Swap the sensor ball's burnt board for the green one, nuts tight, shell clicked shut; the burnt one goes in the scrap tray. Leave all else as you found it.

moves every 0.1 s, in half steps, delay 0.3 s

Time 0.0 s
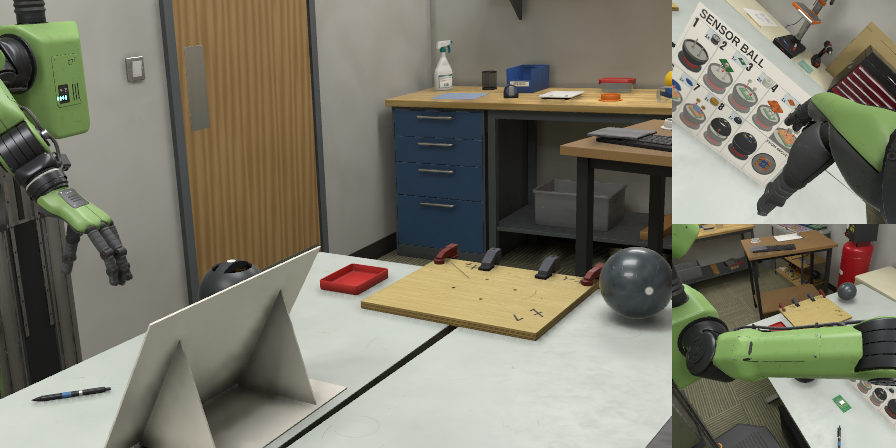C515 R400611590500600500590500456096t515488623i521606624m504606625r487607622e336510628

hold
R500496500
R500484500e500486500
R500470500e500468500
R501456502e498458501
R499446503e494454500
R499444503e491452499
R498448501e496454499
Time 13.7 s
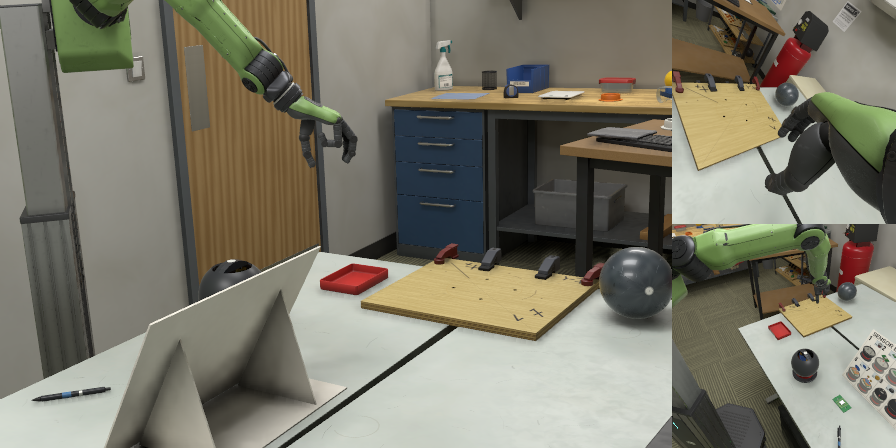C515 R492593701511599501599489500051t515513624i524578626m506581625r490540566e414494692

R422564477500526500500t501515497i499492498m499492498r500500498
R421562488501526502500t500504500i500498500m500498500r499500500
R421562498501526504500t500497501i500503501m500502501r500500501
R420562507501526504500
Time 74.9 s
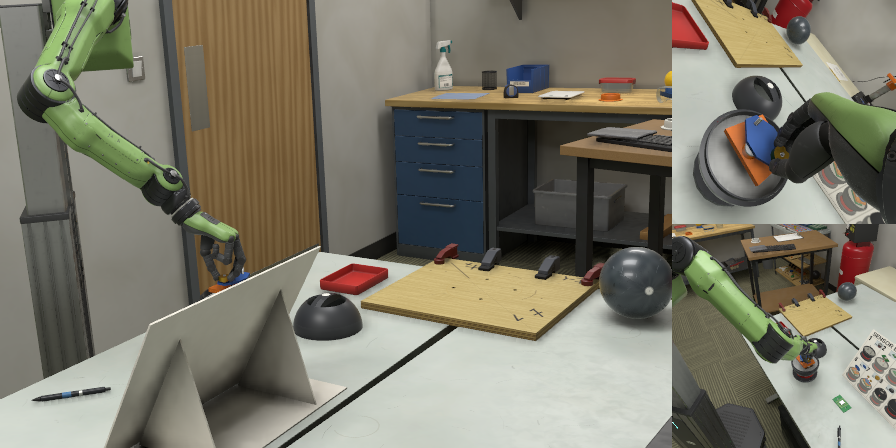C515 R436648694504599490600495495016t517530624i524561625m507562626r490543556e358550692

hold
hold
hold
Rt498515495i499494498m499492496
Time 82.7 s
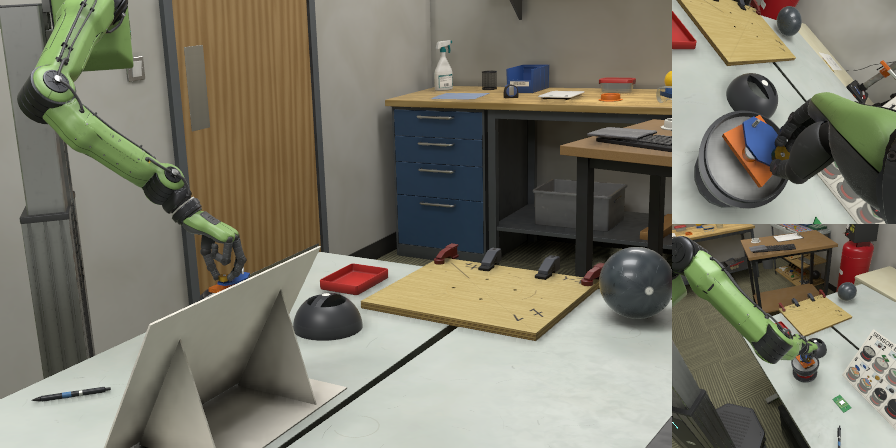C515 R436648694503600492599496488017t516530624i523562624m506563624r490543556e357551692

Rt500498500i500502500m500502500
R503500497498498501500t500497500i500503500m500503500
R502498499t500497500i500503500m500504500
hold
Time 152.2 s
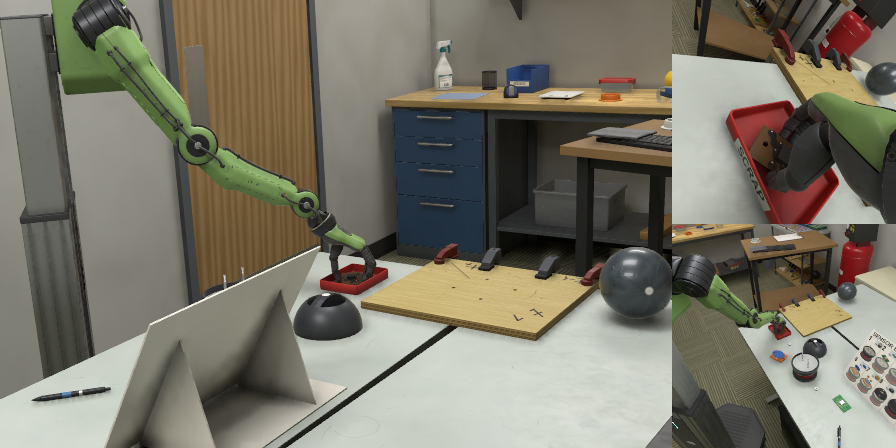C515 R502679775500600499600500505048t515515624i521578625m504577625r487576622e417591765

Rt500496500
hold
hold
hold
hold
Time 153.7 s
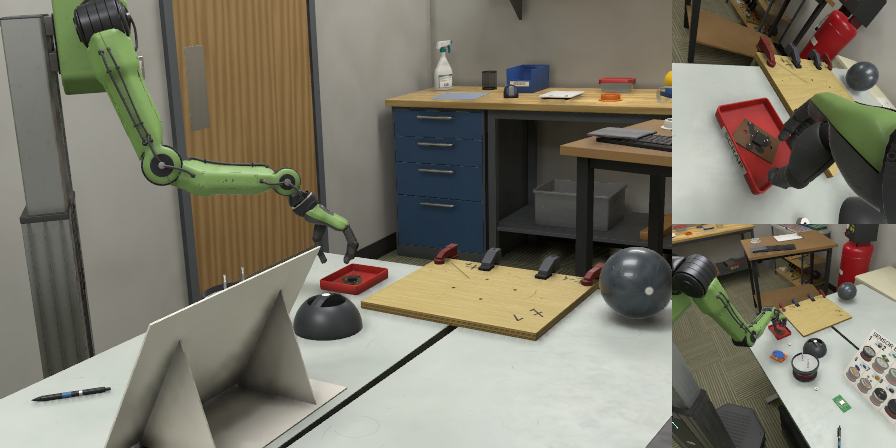C515 R491663767501600497600499499039t515520624i521574625m504575625r487574622e395601754

R423456445497510497500t500502500
R425462439497510497500t500499501
R428470430499512496500t500502500i500498500m500499500
R434478422498512494500t500499500i500500501
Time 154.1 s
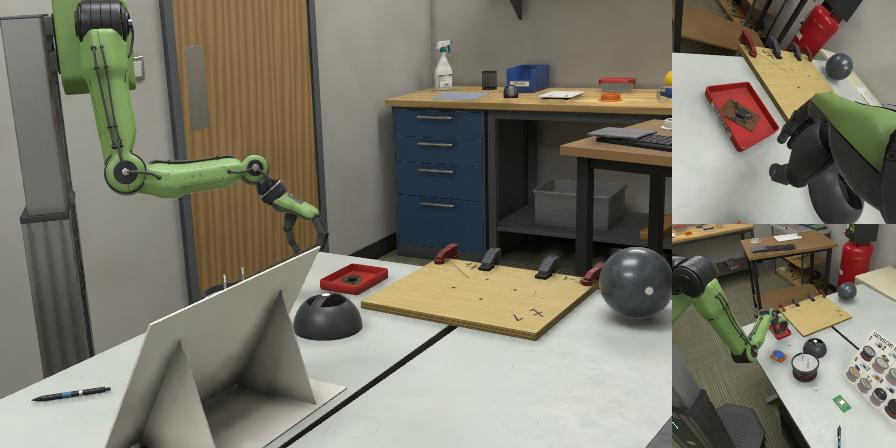C515 R474653756503600495600497492029t515525624i521569625m504570625r487571622e377601741

R442490414500512494500i500501500
R450498412502512495500i500501500
R457504407505512496500
R460508404506510500500
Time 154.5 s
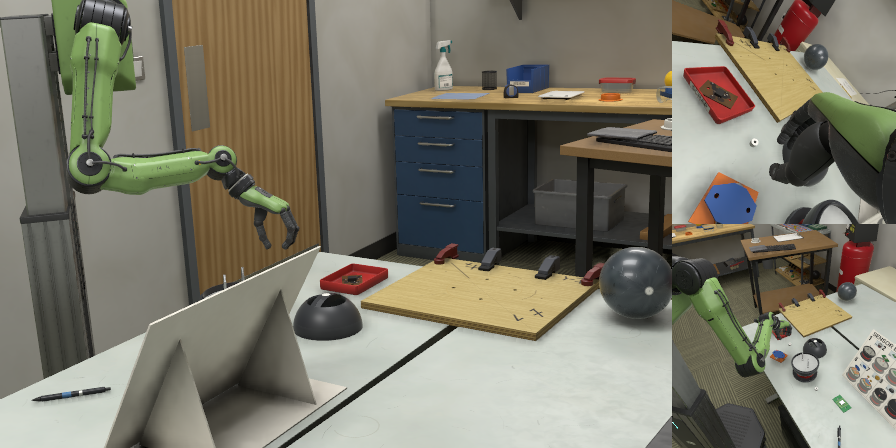C515 R459646741506600493598493484029t515525624i521569625m504570625r487571622e363593721

R460512404505510502500
R461510403506512506500
R461510403505512507500
R462510405503512509500
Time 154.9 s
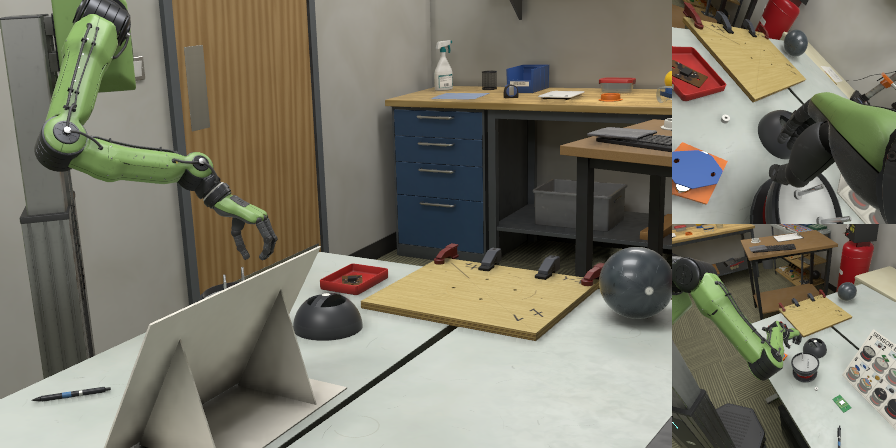C515 R449646721508600496597491476030t515524624i521570625m504569625r487571622e358574699

R462510405502512512500
R461510403502512512500
R461510403501512510500
R462510405500512511500
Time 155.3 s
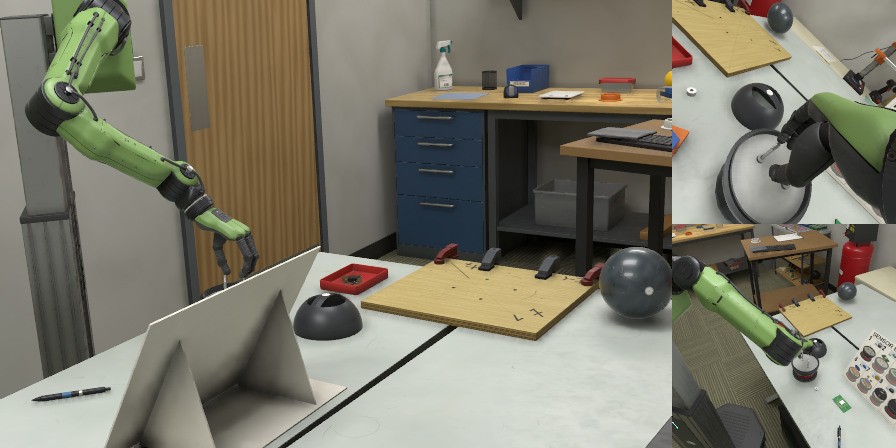C515 R441649701503600499594497467030t515524624i521570625m504569625r487571622e363554686

R460510404499512509500
R460508404500512506500
R460508404501512504500
R460510404502512499500
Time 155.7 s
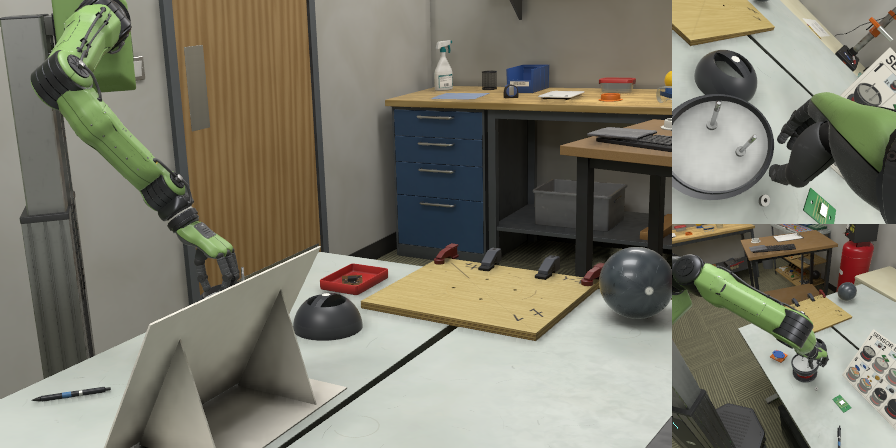C515 R432651680495600501591505459030t515524624i521570625m504569625r487571622e369542682

R458510405501512496500
R459510408498512494500
R464508422495510493500
R472508438495508493500
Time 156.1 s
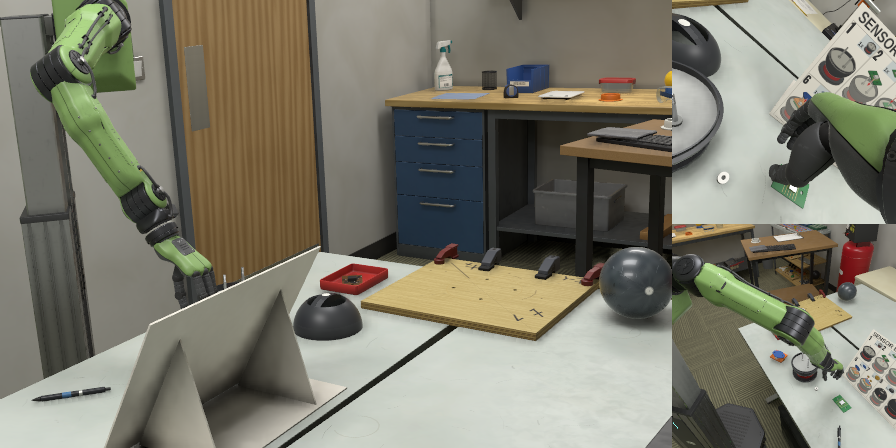C515 R424653660492600503587508452030t515524624i521570625m504569625r487571622e368541682

R485504465
R496502489499502498500
hold
hold
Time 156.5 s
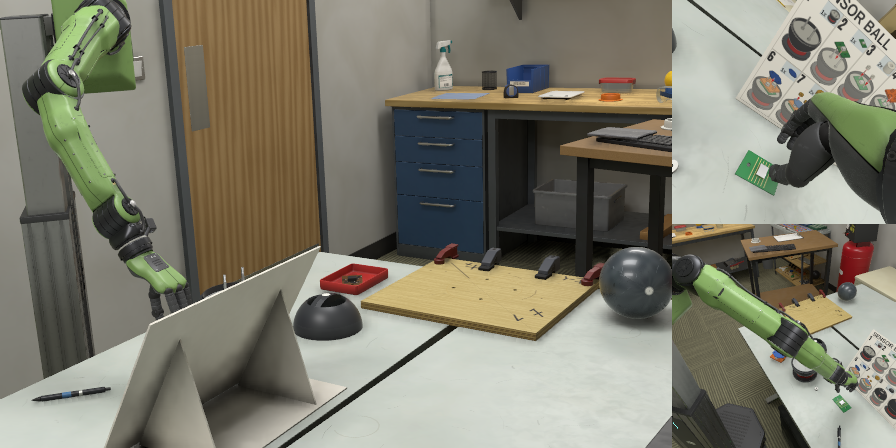C515 R416655643497600502584503445030t515524624i521570625m504569625r487571622e363548684

hold
hold
R500504500
R500516500e500518500
R500532500e500534500
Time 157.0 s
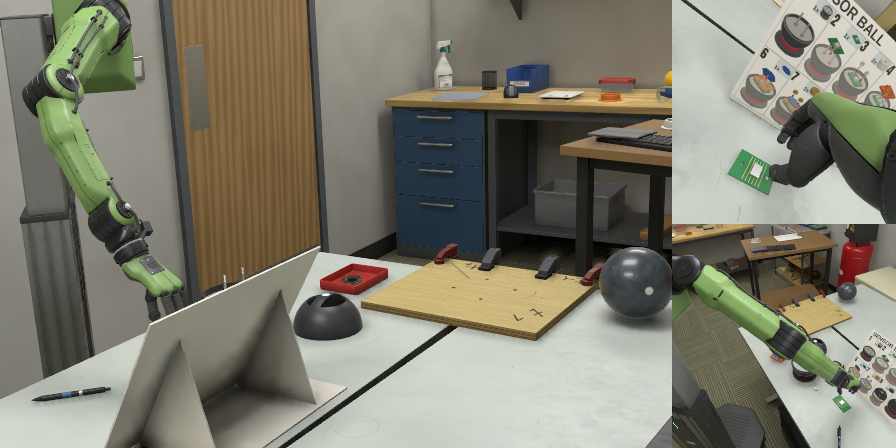C515 R416655641498600502583502445030t515524624i521570625m504569625r487571622e363549684

R500546500e497548503
R500556500e496558506
R502558499e494562506
R502552499e497554503
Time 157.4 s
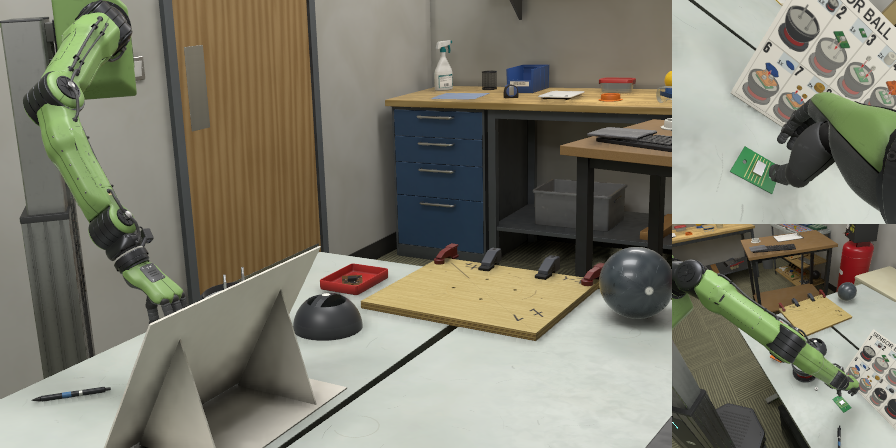C515 R415660641498600502583502445030t515524624i521570625m504569625r487571622e363553684

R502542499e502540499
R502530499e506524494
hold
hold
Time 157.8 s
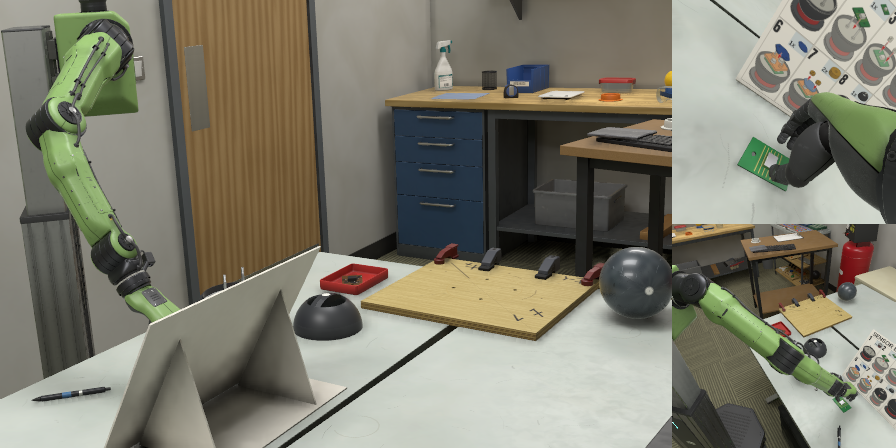C515 R415671641499600501583501445030t515524624i521570625m504569625r487571622e362565685

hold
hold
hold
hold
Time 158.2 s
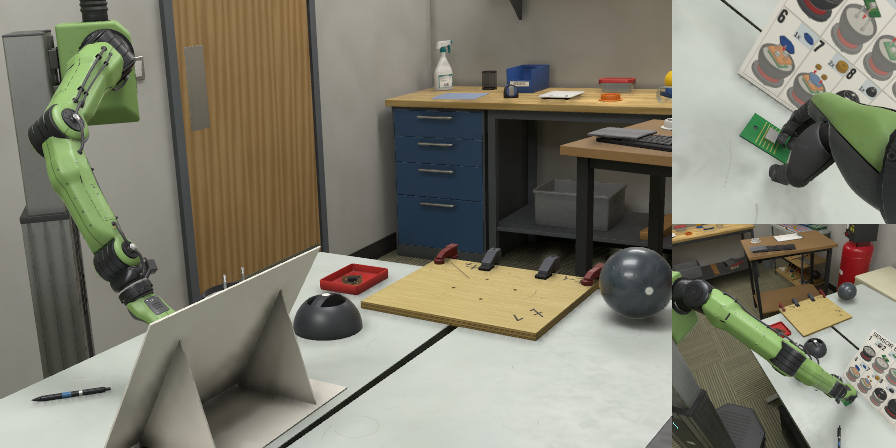C515 R416674641498600502583503445030t515524624i521570625m504569625r487571622e363568684

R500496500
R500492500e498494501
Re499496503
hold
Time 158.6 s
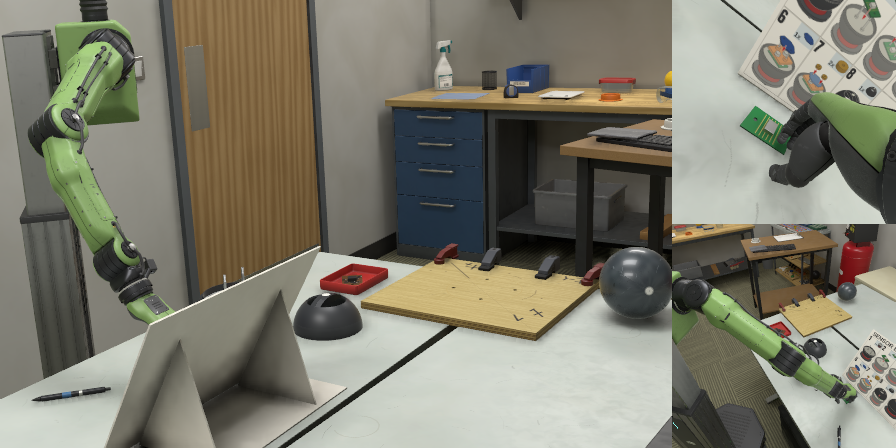C515 R416674641498600502583503445030t515524624i521570625m504569625r487571622e363568684

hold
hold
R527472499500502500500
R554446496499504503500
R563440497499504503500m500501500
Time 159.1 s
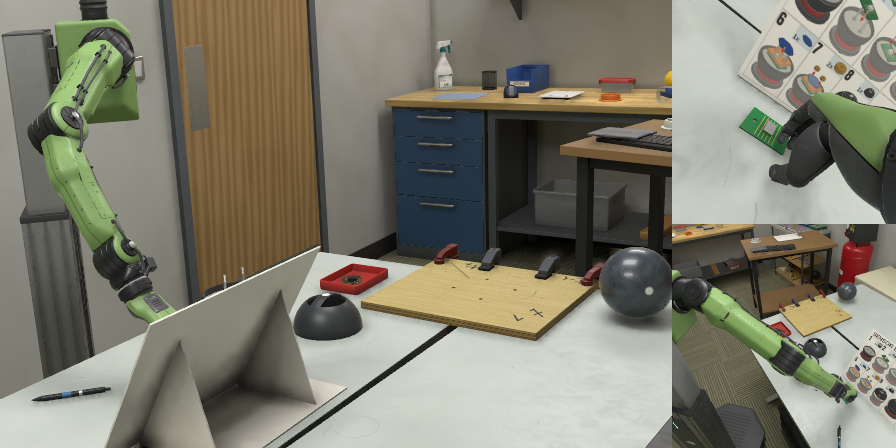C515 R416673641498600502583502445030t515524624i521570625m504569625r487571622e363568684

R552450498501504504500
R529470498
hold
R500500500
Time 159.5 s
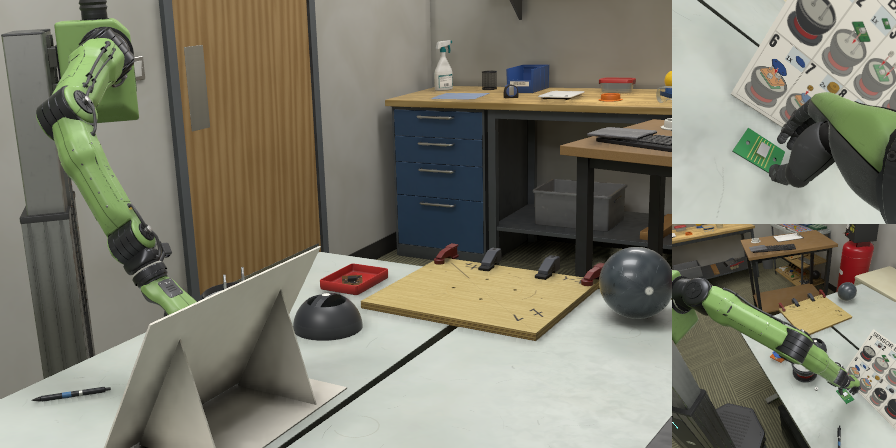C515 R424665640497600501582503443031t515524624i521570625m504569625r487571622e371558681

hold
hold
R500510500e502510499
R500526500e502526499
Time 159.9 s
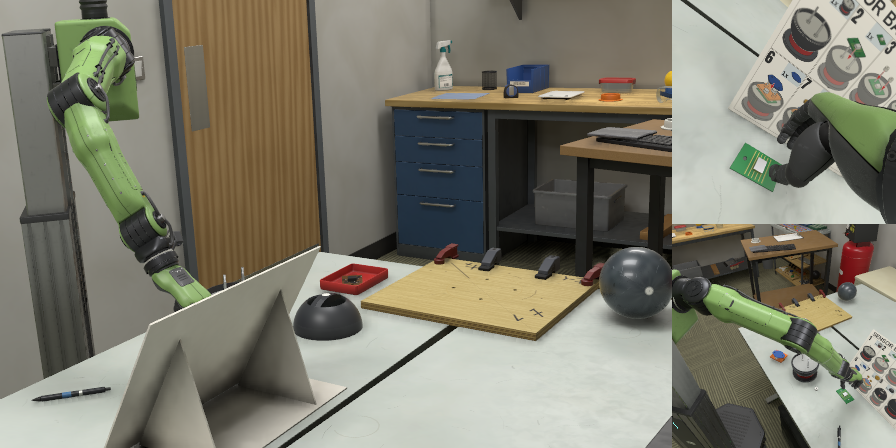C515 R428661640496600502581504442031t515524624i521570625m504570625r487571622e375554681

R500542500e498542501
R502550499e494550502
R502548499e498548501
R502538499e504536501
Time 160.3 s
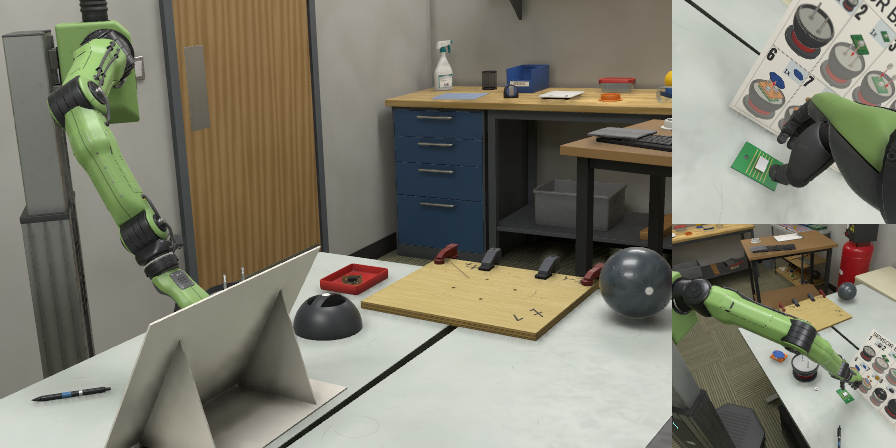C515 R428663640496600502581505442031t515524624i521570625m504570625r487571622e375556680

R500522500e504520499
hold
hold
hold
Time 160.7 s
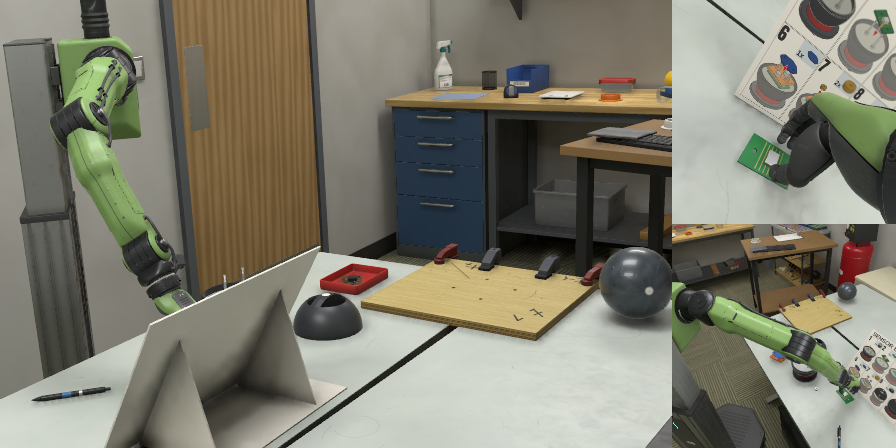C515 R428673640496600502581505442031t515524624i521570625m504570625r487571622e375566680

hold
R500502500
R500512500497500492500
R500524500494500489500
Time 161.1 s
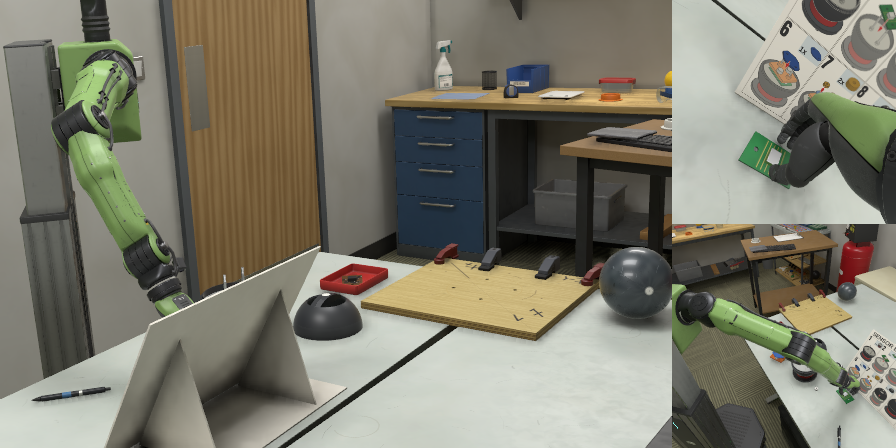C515 R428674640496600502581505442031t515524624i521570625m504570625r487571622e376567680

R501528502494500489500
R501522502495500493500
R501512502
hold
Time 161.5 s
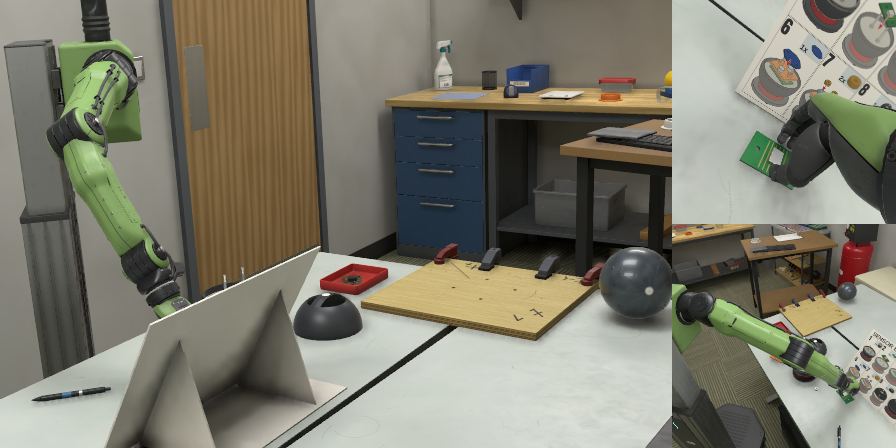C515 R428677640501600500581499442031t515524624i521570625m504570625r487571622e370574682

hold
R500500500
R500498500t500499500i500497500m500496500r500495500
Ri500496500m500490500
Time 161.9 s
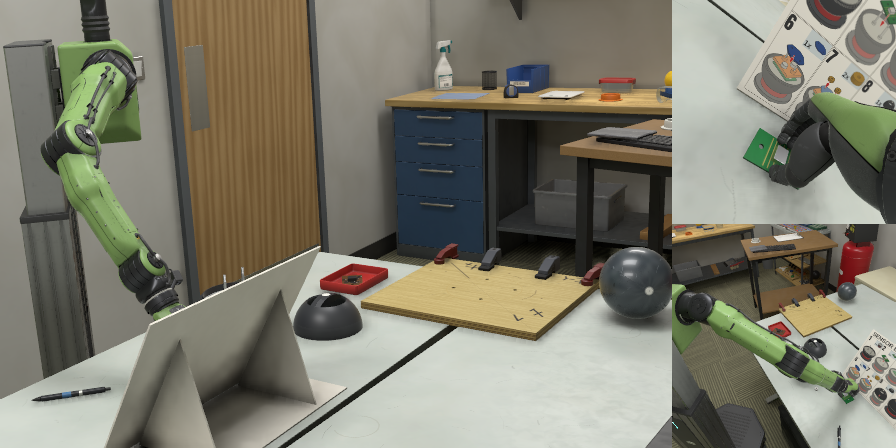C515 R428679640503600498581496442031t515523624i521569625m504570625r487571622e369577683

Ri500495500m500496500r500494500
Ri500496500m500495500r500494500
Ri500495500m500499500
Rt500502500i500499500m500499500
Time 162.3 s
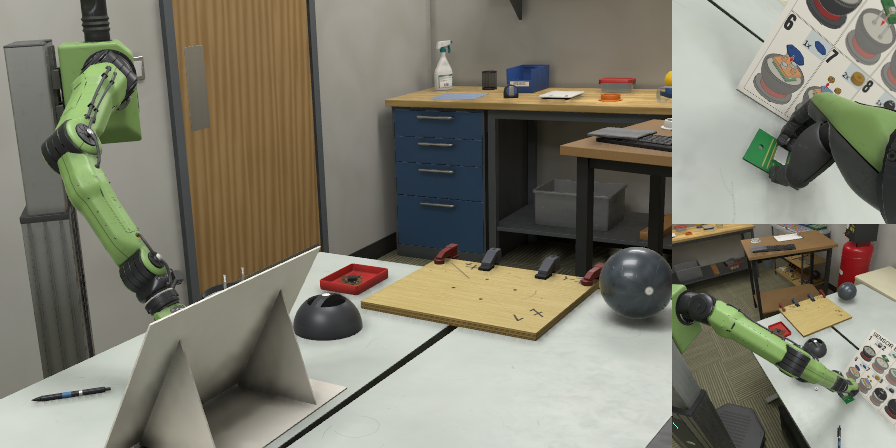C515 R429679640503600498581497442027t515523624i521566625m504564625r487566622e369576683

Rt501507499i500499499r500497500
Ri500499499m500499499
Ri500497499m500497499r500497500
Rt500506499m500497499
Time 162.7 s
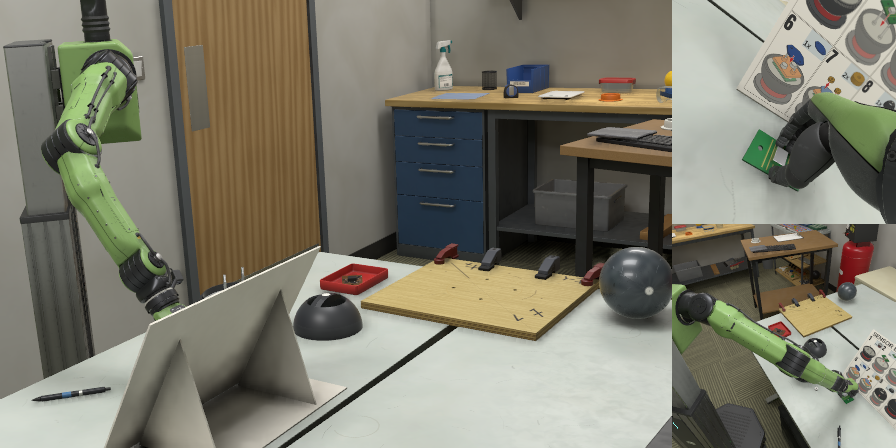C515 R429679640503600498581497442025t515523624i521563625m504563625r487561622e369576683

hold
hold
Rt500503500i500499500m500499500
R501498502500500500500t501500500i500501500m500500501
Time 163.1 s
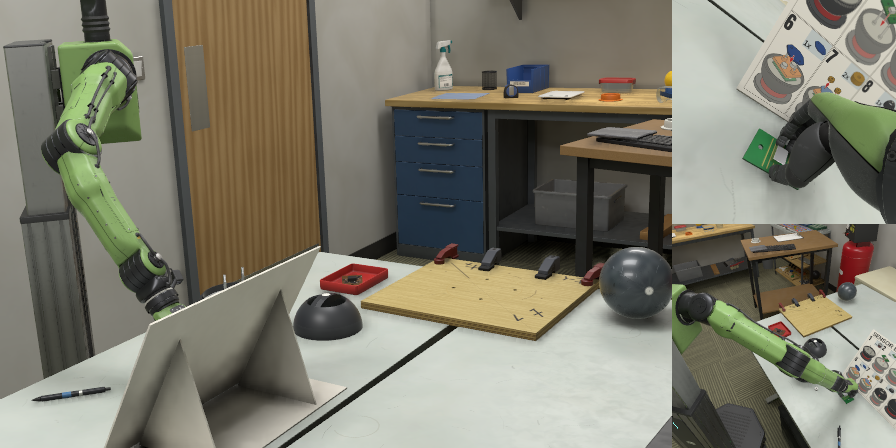C515 R429679640503600498581497442025t515523624i521563625m504563625r487558622e369576683

Rt500498500i500502500m500502500r500502500
Rt500497500i500503500m500503500r500504500
R498500501i500503500
Rt500501500i500504500m500505500r500509500
Ri500504500r500510500
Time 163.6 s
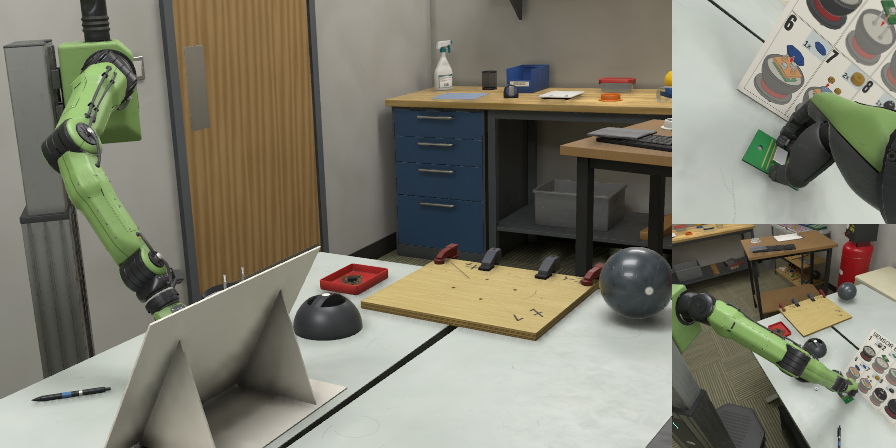C515 R429679640502600498581497442027t515522624i521565625m504564626r487559622e369576683

hold
Rt500501500
R500498500m500501500
Rt500508500i500492500m500495500r500494500
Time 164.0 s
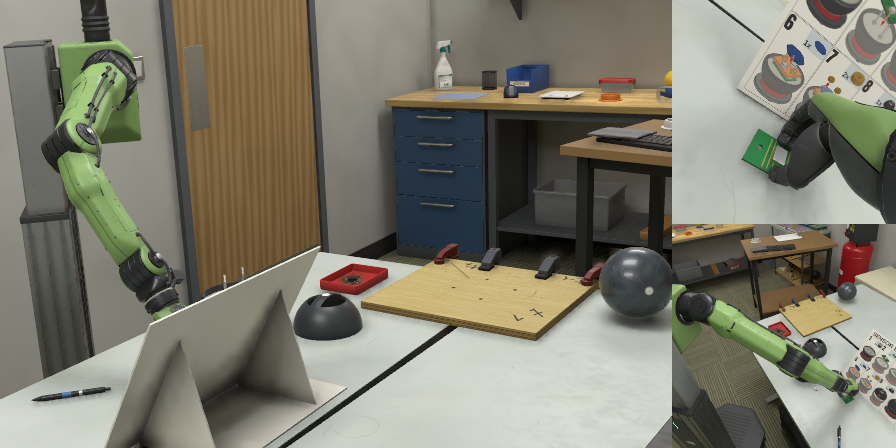C515 R428679640502600498581497442032t515522624i521569625m504569625r487569622e369576683

Rt500511500i500490500r500494500
Rt500505500i500496500m500495500r500494500
Rt500504500m500494500r500495500
Rt500502499i499497499m500499499r500494500
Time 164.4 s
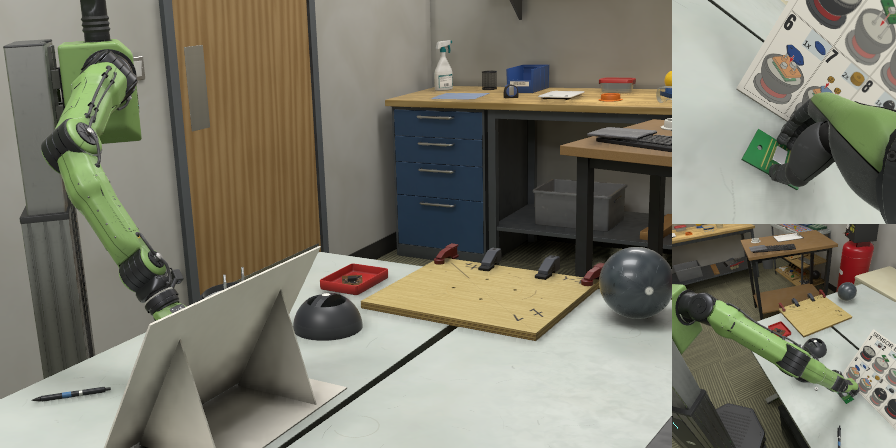C515 R428679640502600498581497442026t515526624i521566625m504568626r487568622e369576683

Rt500505498i499495499
hold
Rt501506499m500498500r500498500
hold
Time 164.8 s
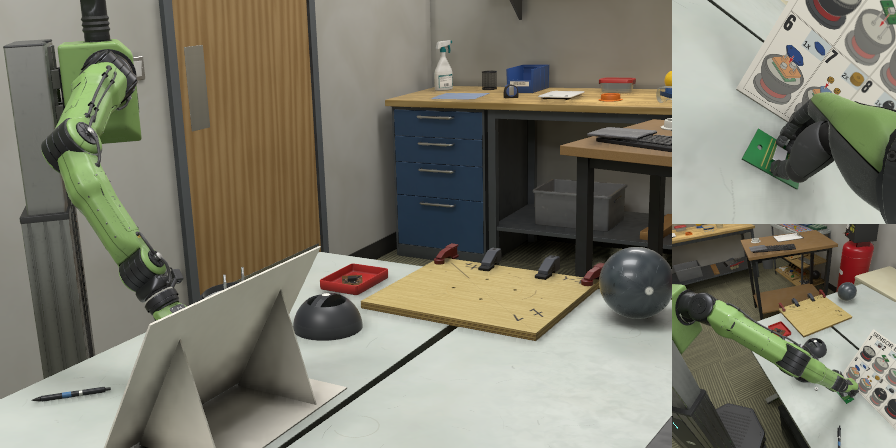C515 R428678640502600498581497442019t515529624i521564625m504564625r487561622e369576682

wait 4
R500494500e500494500
R500482500e500484500
R501470502e500470500
R499460503e502460499
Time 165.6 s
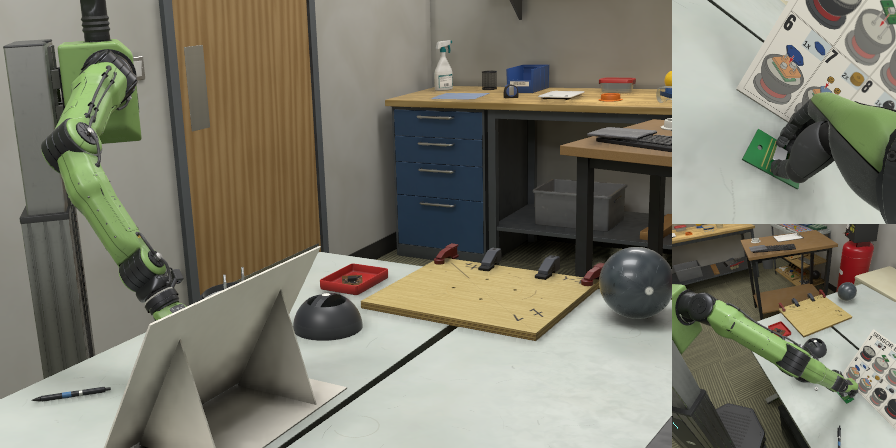C515 R428678640502600498581497442018t515530624i521563625m504564625r487558622e369576682

R498450501e505448496
R498440501e511436494
R501442502e509440495
R499450503499500498500e502450499
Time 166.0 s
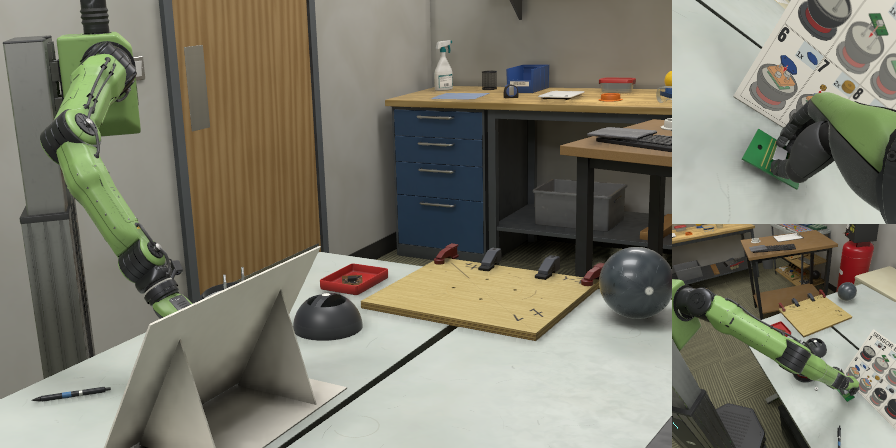C515 R429673640502600498581497442018t515530624i521563625m504564625r487558622e369570682

R496452501e502454499
R496452501e500454500
R499450503t500505498i500496499e502452499
R499452503e500454500
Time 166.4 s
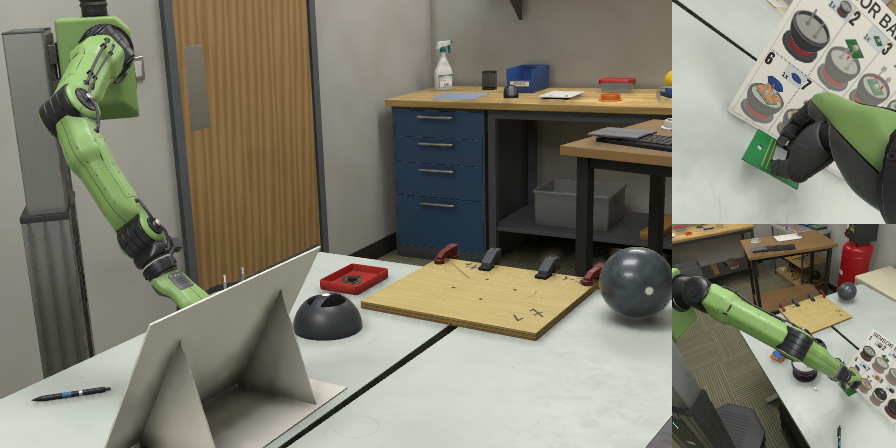C515 R429660640501600499581498442018t515530624i521563625m504564625r487558622e371555682

R499452503e502454499
R498452501e500454500
R498450501e502452499
R496452501e500454500
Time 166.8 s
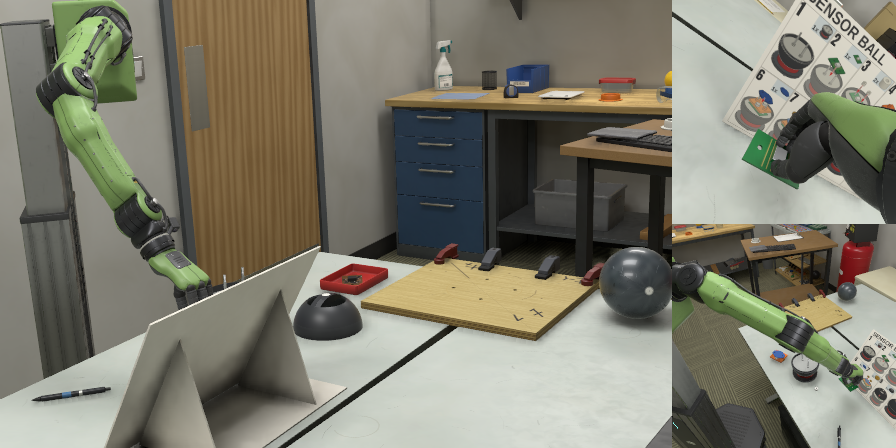C515 R429651640501600499581498442018t515530624i521563625m504564625r487558622e371548682

R497454503e500456500
R499458503e496462501
R499466503e491474505
R498480501e494484502
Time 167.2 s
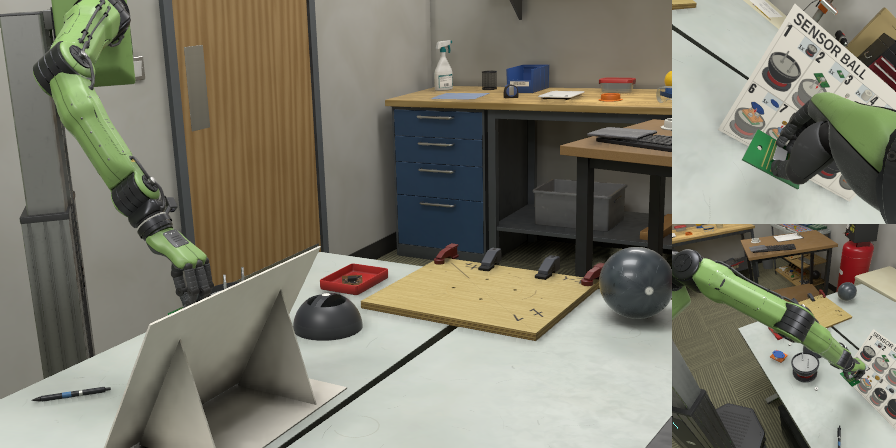C515 R429641640501600499581498442018t515530624i521563625m504564625r487558622e371538682

hold
hold
hold
hold
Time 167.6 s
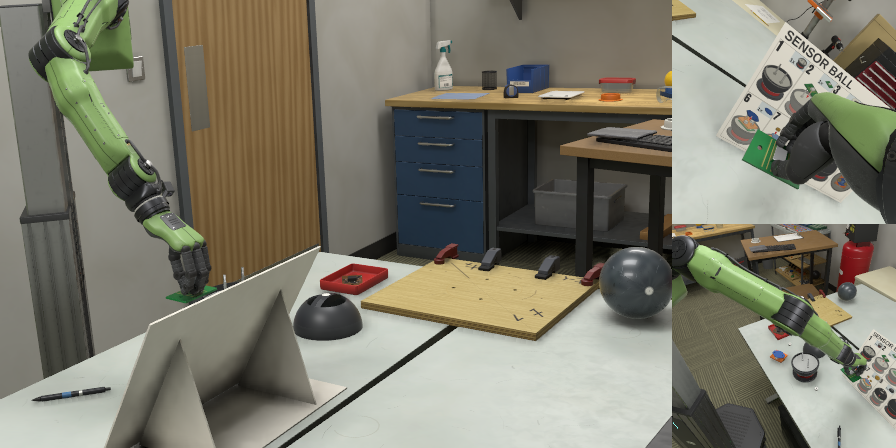C515 R428634640502600498581497442018t515530624i521563625m504564625r487558622e369532683

hold
R508502535501500502500
R517506571504500505500
R520508593
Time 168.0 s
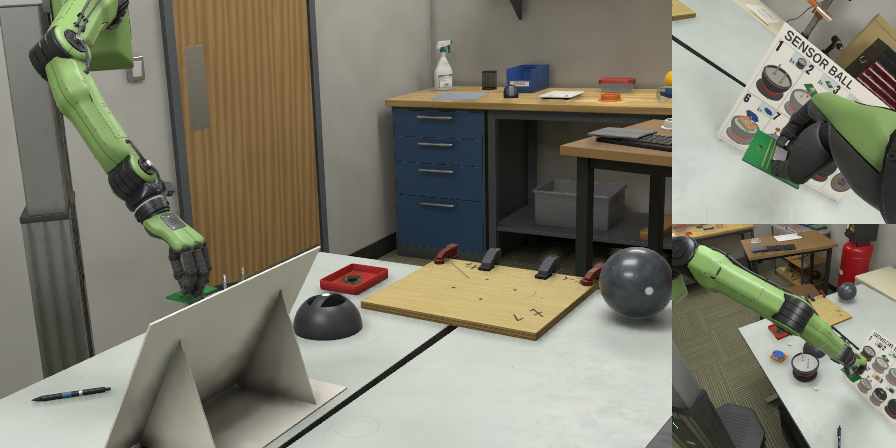C515 R429635640502600499581497442018t515530624i521563625m504564625r487558622e369532682

R518510600501498502500
R520510603
R517508602499498498500
R518510604501500496500
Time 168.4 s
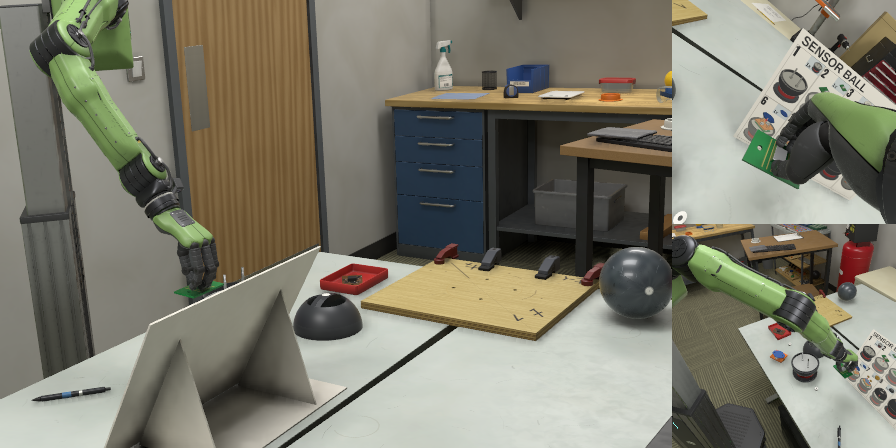C515 R432636655500600500581500442018t515530624i521563625m504564625r487558622e370529682

R517510602501500496500
R518510604499498496500
R519510601
R518510587
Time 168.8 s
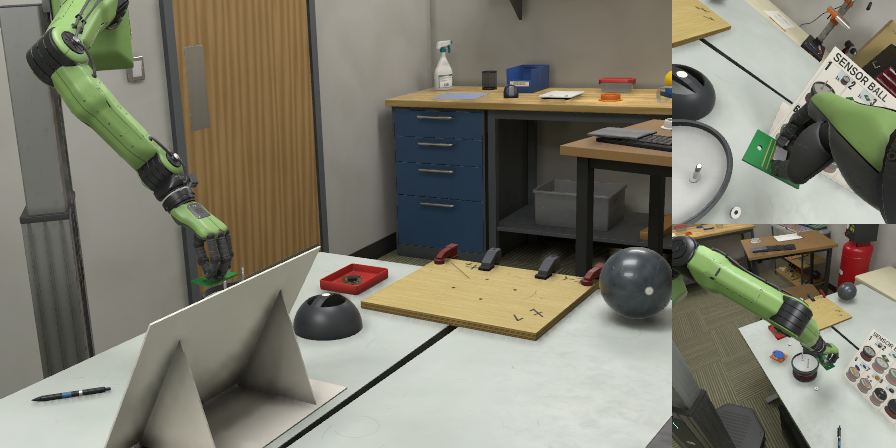C515 R435638674501600499582499442018t515530624i521563625m504564625r487558622e367534683

R513508567
R508504540501500502500
hold
hold
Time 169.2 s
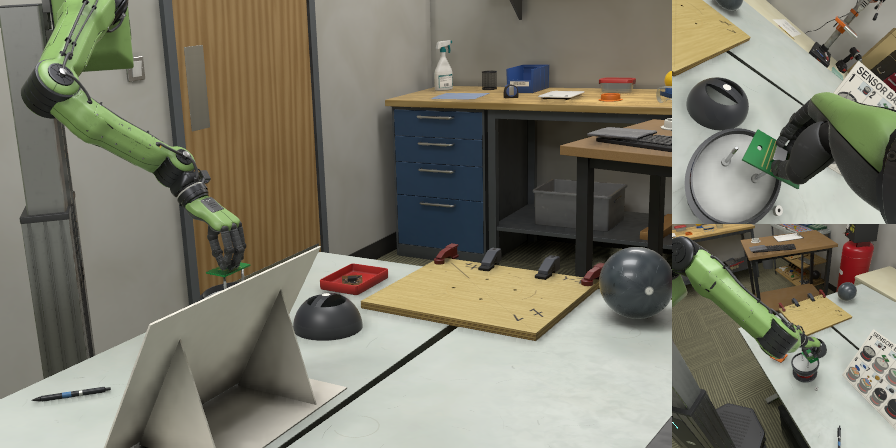C515 R440641696503600499582497443018t515530624i521563625m504564625r487558622e359552693

hold
hold
R500502500500502500500
R500504500500506500500
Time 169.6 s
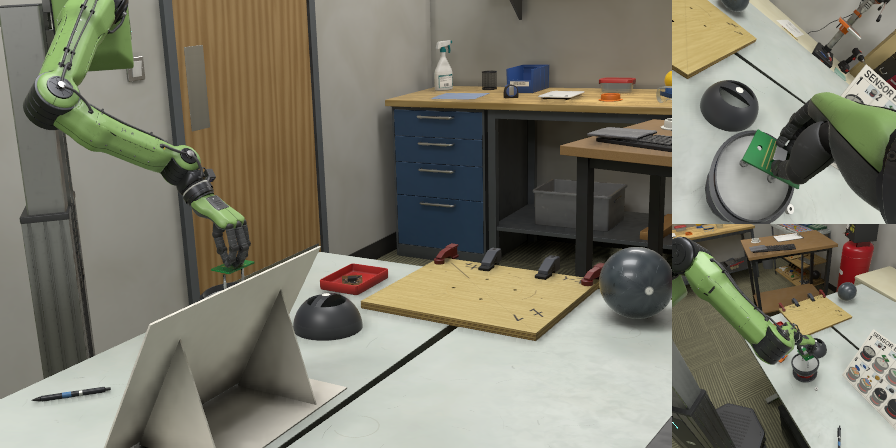C515 R440641700502600499582497443018t515530624i521563625m504564625r487558622e359554694

R500506500500506500500
R500510500500504500500
R500514500501502502500
R500516500
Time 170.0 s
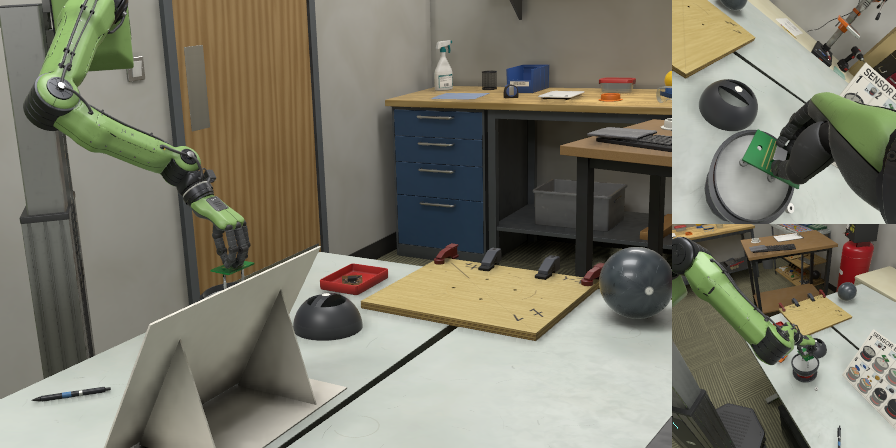C515 R440642699502600499581498441018t515530624i521563625m504564625r487558622e359555695

R500510500
hold
hold
hold
